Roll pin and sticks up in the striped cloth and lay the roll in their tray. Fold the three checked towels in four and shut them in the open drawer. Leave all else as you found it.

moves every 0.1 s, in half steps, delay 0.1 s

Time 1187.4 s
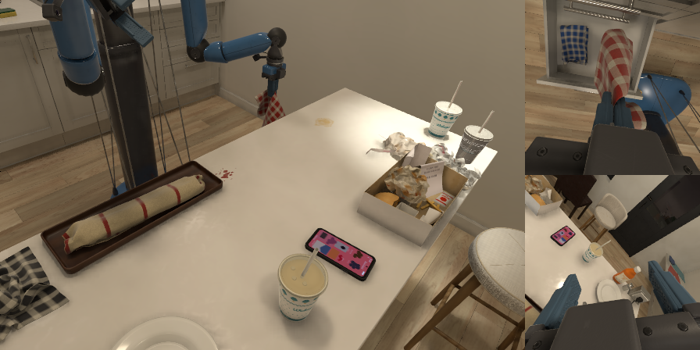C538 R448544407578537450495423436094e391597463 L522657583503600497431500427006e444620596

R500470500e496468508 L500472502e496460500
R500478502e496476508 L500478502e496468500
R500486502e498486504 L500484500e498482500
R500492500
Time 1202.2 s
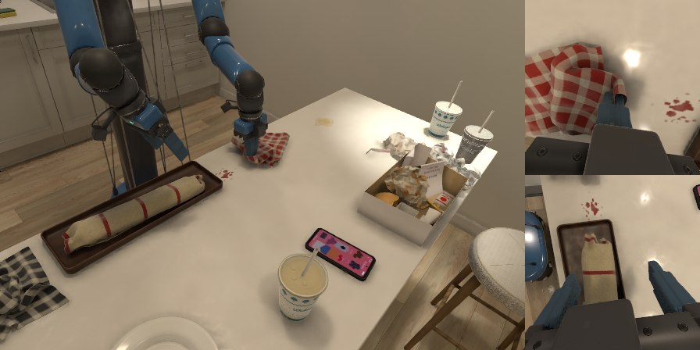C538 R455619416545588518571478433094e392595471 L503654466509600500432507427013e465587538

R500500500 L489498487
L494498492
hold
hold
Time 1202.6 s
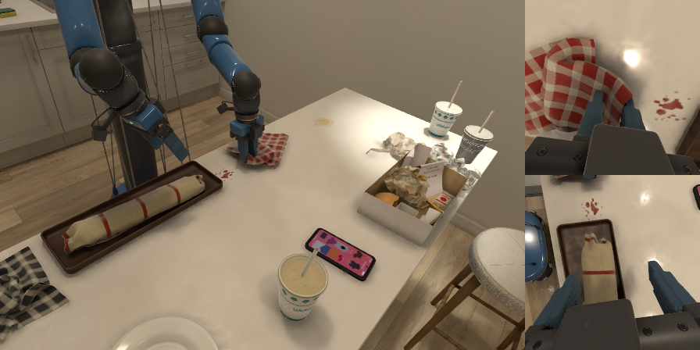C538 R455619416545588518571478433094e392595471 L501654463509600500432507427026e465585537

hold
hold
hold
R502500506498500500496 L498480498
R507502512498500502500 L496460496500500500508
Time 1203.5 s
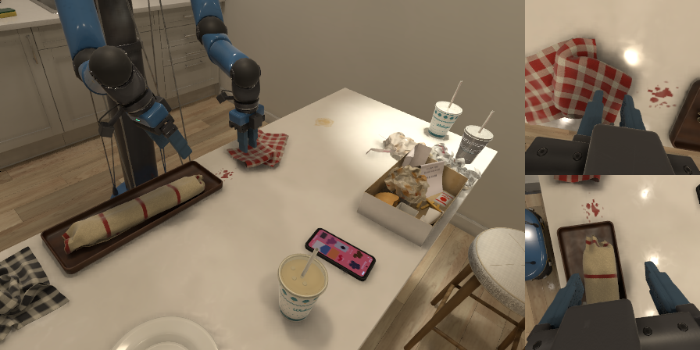C538 R458620420542590515571478433085e394597475 L500643463509600499427506432034e464587538

R513506525494502506500 L518472529498532496500
R513506525494502506495 L522476537500534498500
R513508525496502506500 L526480543500534498500
R513508525496502506495 L529482547498532496500
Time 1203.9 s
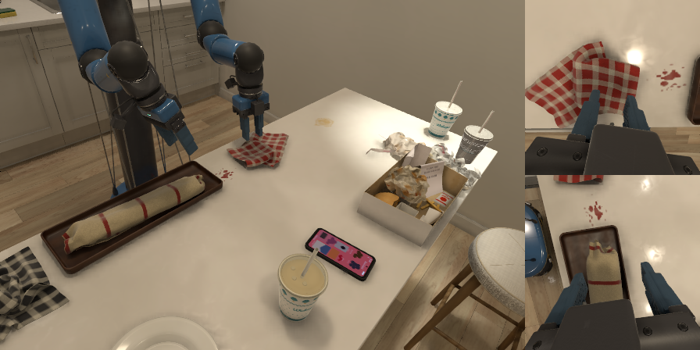C538 R461622425538592510571478433075e395599479 L504636470511599495413508452034e464593545

R513508525494502506500 L531484550498532496500
R516506527494500504495 L531486550498534496500
R516506529494500506500 L529490551498534498500
R518508531494502506495 L529492547500532498500
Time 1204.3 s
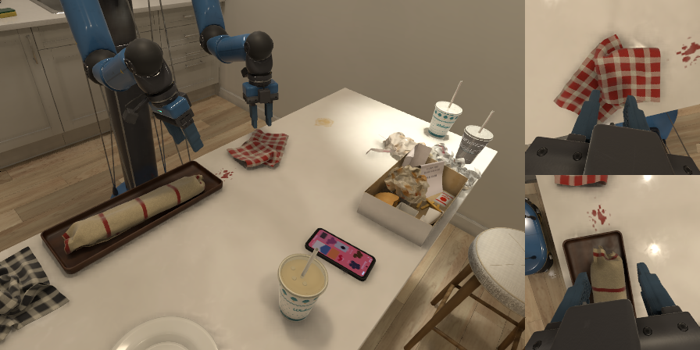C538 R464623431534594506571479433065e397600484 L511633481512599490403509475034e465598554

R520508533494502506500 L528494543502532496500
R522508535494502506495 L526496541502532494500
R524508537494502506500 L524498539504532494500
R526508541494502506495 L524498539504532494500
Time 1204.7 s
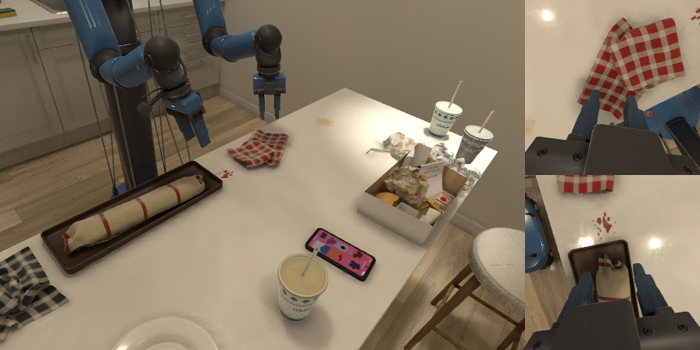C538 R468625437529596502571479433055e398601487 L516632490512599488401512497034e466600559

R530506544494502506500 L526496539504534494500
R533506546494502506495 L526498539504534494500
R533508548494502506500 L526498539504532494500
R535508550494502506495 L524498539504532496500
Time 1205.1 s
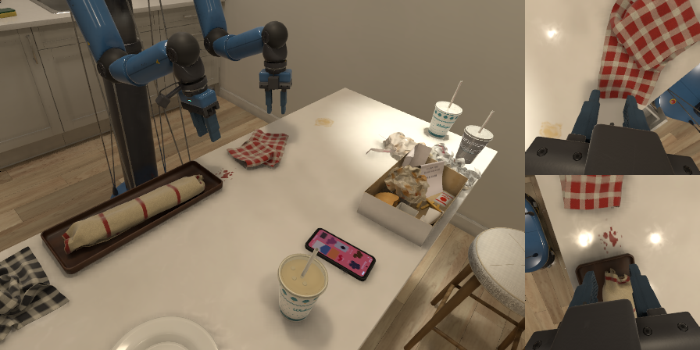C538 R475627448524597496571480432045e402602494 L523632499514598487405517526034e467603565

R537508552494502506500 L526498539504532496500
R537508550494502506495 L526500539504530494500
R530506542496500506500 L520500531504526494500
R522504531496500504500 L513498521502518496500
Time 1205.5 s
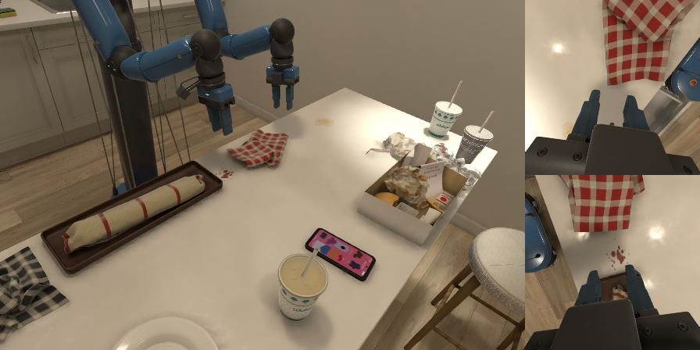C538 R483629459519598492571481432035e407601498 L528631508514598486414519548034e468604569

R511502515 L507500512502510498500
hold
L498498498500500500500
R498500500502500500503 L500498498
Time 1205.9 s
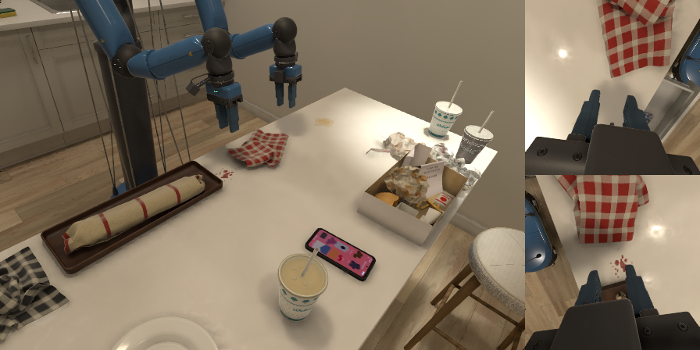C538 R485629462517598491571481432035e408601499 L530632510514598486418520554034e468604569

hold
R500498500500500500500
hold
R500500500500500500496
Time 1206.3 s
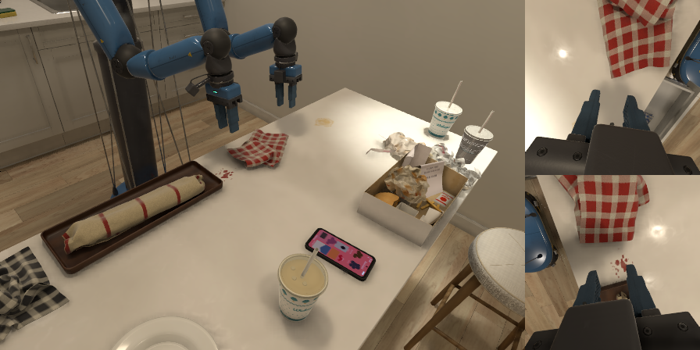C538 R485629462517598491571481432038e408601499 L530631510514598486418520554034e468604569

R502504506500500500508 L502500506498502502540
R505508516500502502500 L507500516496506504540
R510514530502506506500 L516500527492510506540
R516520541504508508500 L524502541489516511540
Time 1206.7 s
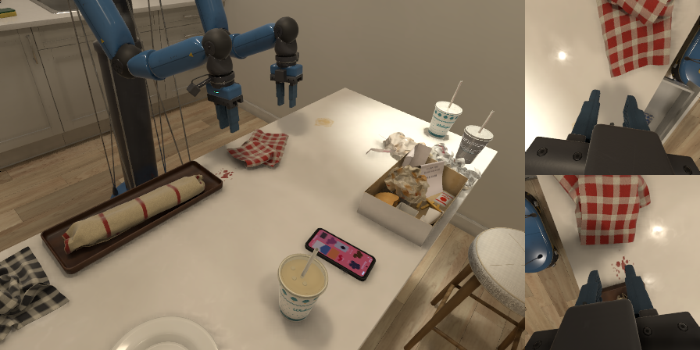C538 R486630464517598491571482432034e408601500 L530631511513598484419519555034e469604570

R521526547504510508500 L531502548487518513540
R521528549503510510500 L531502548487518511540
R516524543502508508500 L526500541488516509530
R512516533504506506500 L518500531492512508500
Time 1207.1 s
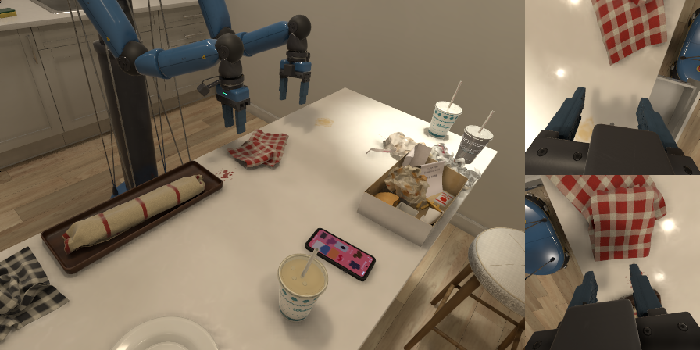C538 R490636473509599493567488427046e412599503 L536632521502597474425519563079e472604576

R505510520502504504500 L511500519494508506500
hold
hold
L498498500
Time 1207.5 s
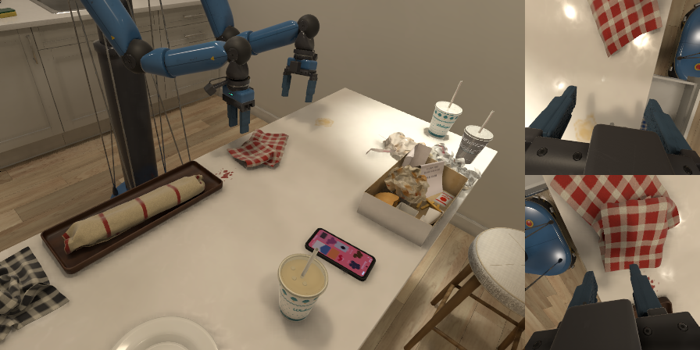C538 R492639478506600494565491424046e413598504 L539632525496595470428518567094e475604578

hold
R498498494502500498526 L496500496502500500492
R491494482502498496500 L489500491502502498500
R484490467504498494500 L479500481504504496500
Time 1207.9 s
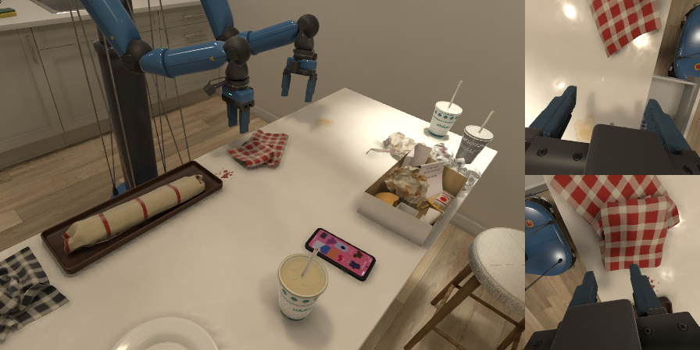C538 R491638477507600495565491424046e412599503 L539632525496595470429518568094e475604578

R477486451506496492500 L468500472506504496492
R471484442505496490500 L462500466506504496500
R469484442503496488500 L462500464506504496492
R471484444503494490500 L462500464504504496500
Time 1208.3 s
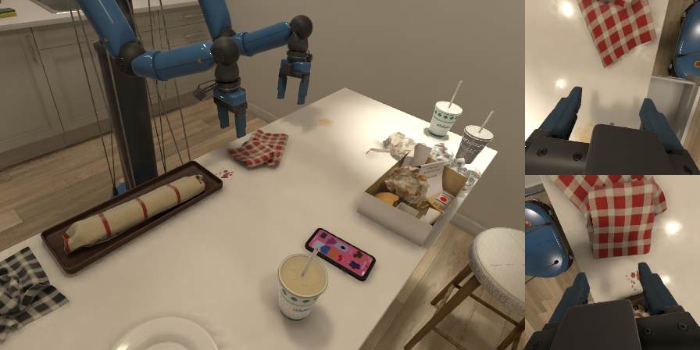C538 R487636468513599498566490426072e409600500 L533632519498596474431518570080e472605576

R473484443505494490500 L462500464504504496492
R471484444505496490500 L462502464506504496500
R469486444503496490500 L462502464506506494500
R469486444503496490522 L462502462506506494492
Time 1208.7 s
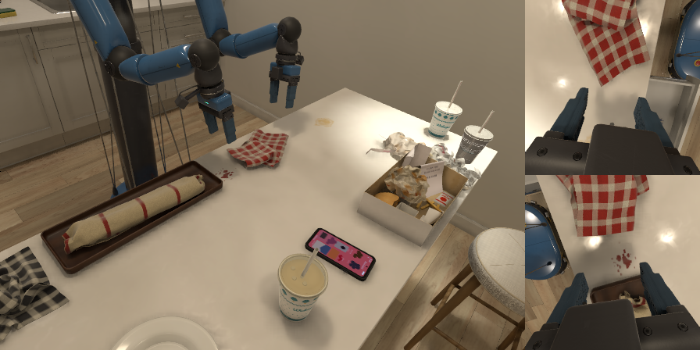C538 R480632455521598502568487428072e404601494 L524633511501597478434517573064e468605573

R469486444505496490500 L460502460506504496500
R467486442505496488500 L458504458506504498492
R465488440505496490500 L456508458506506498500
R463486438505496490500 L451514455506508498500
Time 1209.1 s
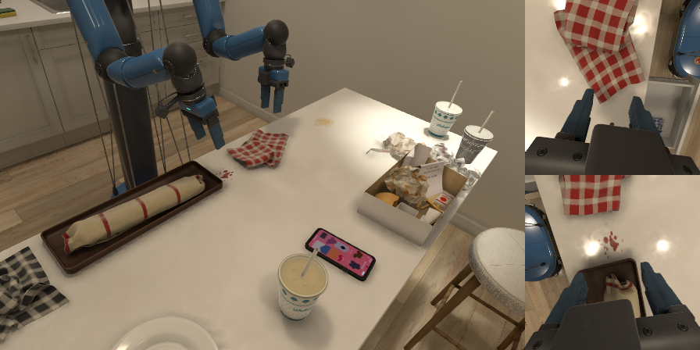C538 R472629441531595507569483430089e399601486 L514634501504598483438516577048e464605568

R460486436505496490500 L449518451504508498500
R460486436506496492500 L449522451504506498500
R461488438506496492500 L451526453506506498500
R465488446505496490500 L456530456506506498503
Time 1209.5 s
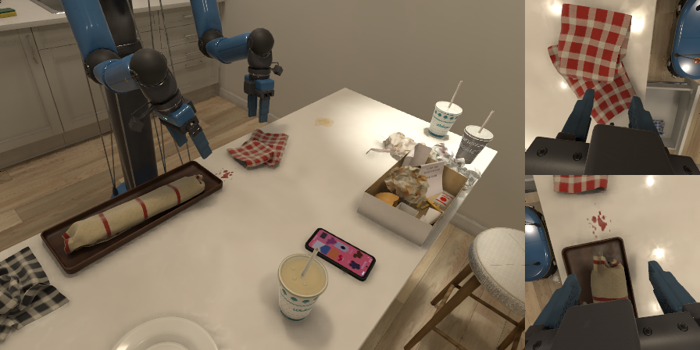C538 R464626427537592513570481431094e396598478 L503638491505599487442514580048e460604562

R472490455505496490500 L462532462504506498500
R478490465506496492500 L468536470504506498500
R485492475504498496500 L477538477504504500495
R489494485502500498500 L485538485
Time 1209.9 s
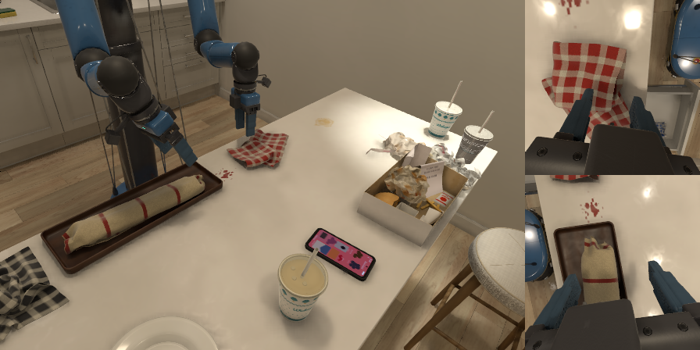C538 R458624417543589518571480433094e394595472 L496646483506599491446511583051e458602558

R496498492502500498500 L492532492500500502500
R498498498 L496520496
L498508498500500500500
hold
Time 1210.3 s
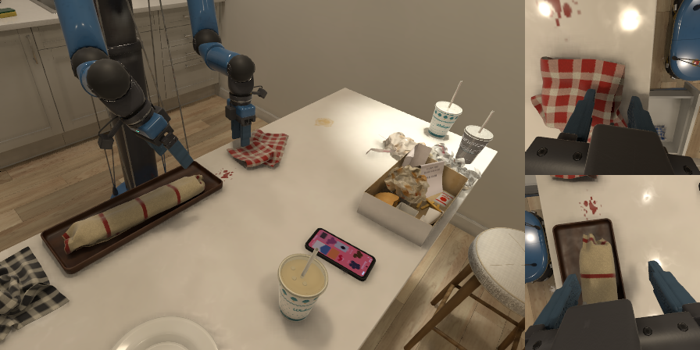C538 R457624416544588519571479432094e393595471 L494652481505600492446510584046e458602558

hold
R500500500
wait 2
L500510500
L502522500
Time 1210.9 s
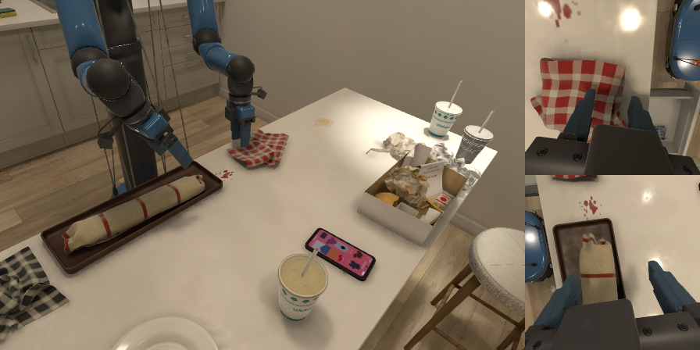C538 R457624416544588519571479432094e393595471 L494652481505599491446510584046e458602558

L502526498
L502522498
L502512498
hold
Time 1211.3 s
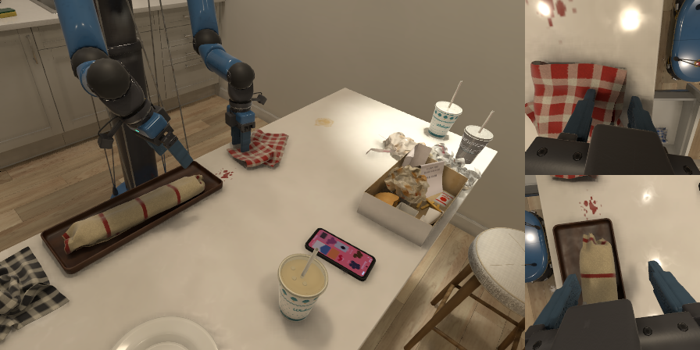C538 R457624416544588519571479432094e393595471 L494658480505600492446510584046e458602558

L500500500
hold
hold
L500502500
L500506500
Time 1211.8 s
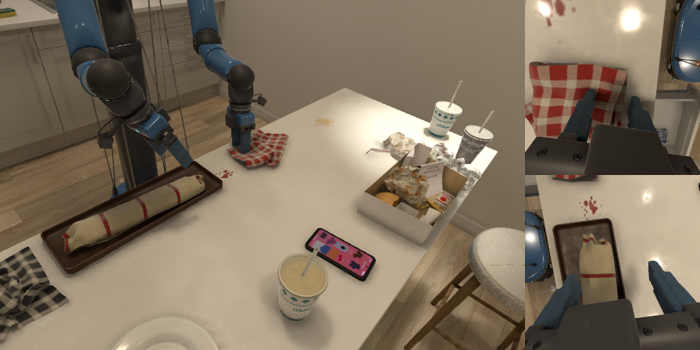C538 R457624416544588519571479432094e393595471 L494658480505600491446510584046e458602558

L500506500
L500506500
L500508500
L500510500500500500494
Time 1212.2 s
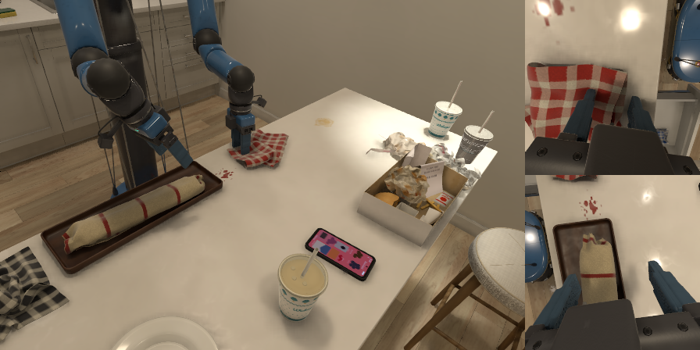C538 R457623416544588519571479432094e393595471 L494659480505600492446510584046e458602557

hold
L500508500
L500508500500500500504
L504506496498500498504
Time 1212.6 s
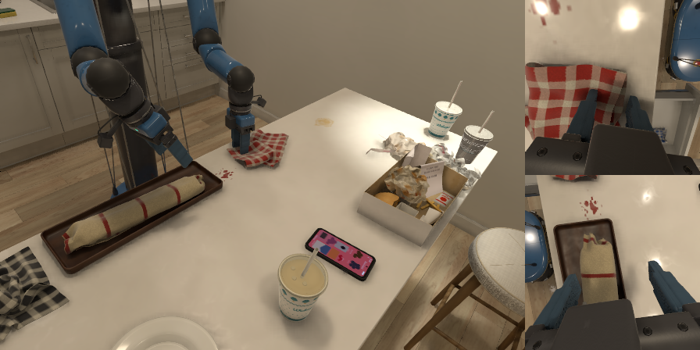C538 R457623416544588519571479432094e393595471 L494659481505600493446509584041e458602557

L506506494
L506506492498500498492
L507506490
L506506492498500500492
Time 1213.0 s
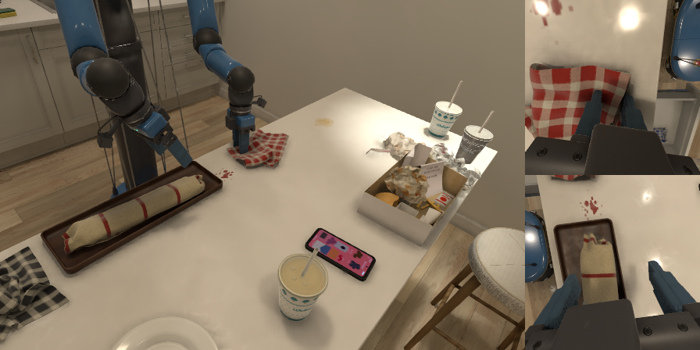C538 R457623416544588519571479432094e393595471 L494659480505600493446509584029e458601557

L506506492
L504506494498500500494
L504506494
L504506496500500500494
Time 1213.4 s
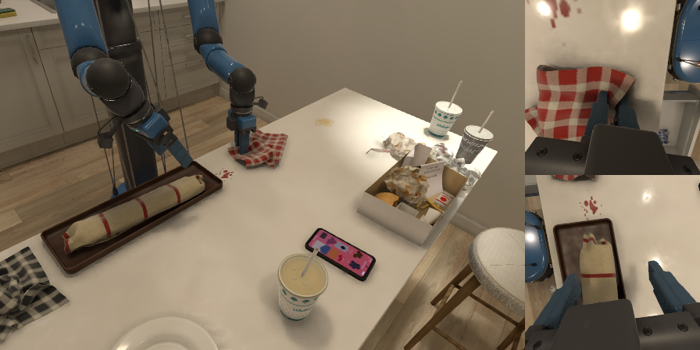C538 R457623416544588519571479432094e393595471 L495659478505600492446510584015e459601555

L504506496
L502506498500500500497
L504506498
L504508496500500500497
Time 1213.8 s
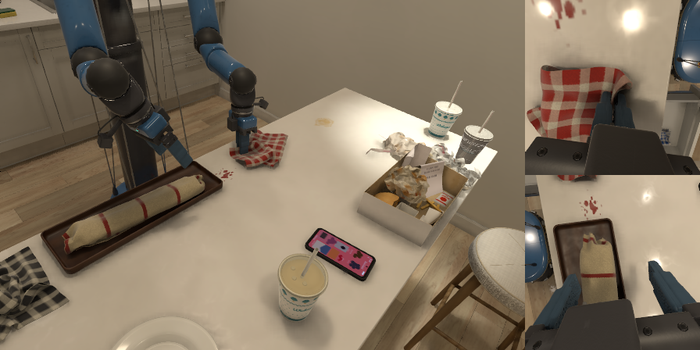C538 R457623416544588519571479432094e393595471 L496659477505599491446510584007e459600555

L504508496
L504506496
L504508496
L504508496500500502497
